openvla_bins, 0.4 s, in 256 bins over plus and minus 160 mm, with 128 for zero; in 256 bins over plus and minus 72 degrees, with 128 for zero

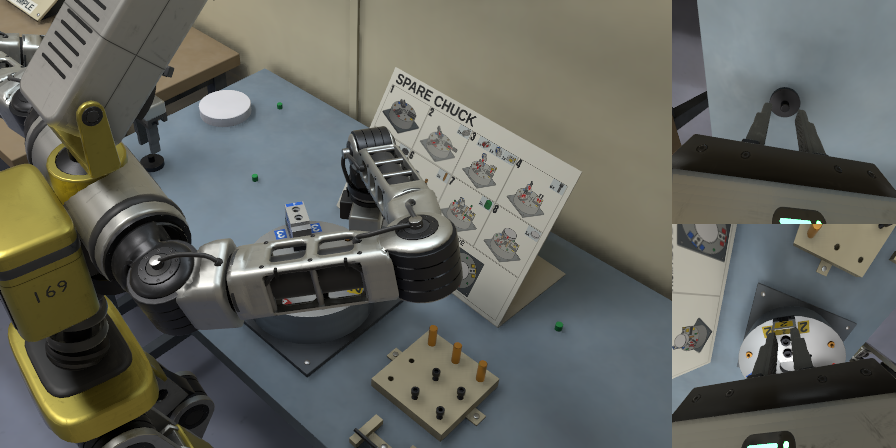R 54 44 1265, 1 73 68, -19 67 -72, 19. L -395 -172 1627, 0 73 68, 70 49 -53, 34. Base. Camera 1032, -1 -74 -68

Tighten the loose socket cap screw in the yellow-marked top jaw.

127 125 131 127 65 70 45 128 128 128 128 128 128 79 128 128 128
